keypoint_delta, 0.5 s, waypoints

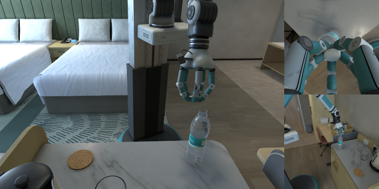R 167 289 507, -4 95 -31, 11 32 94, 25, tips 0 -20 146, 19 -7 147, 12 17 146, -12 17 146, -18 -7 146. Camera 1362, 0 48 87, 100 0 0

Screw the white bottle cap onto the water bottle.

R543509514508501505501494477t500512494i482506489m489485489r510486490l516507491
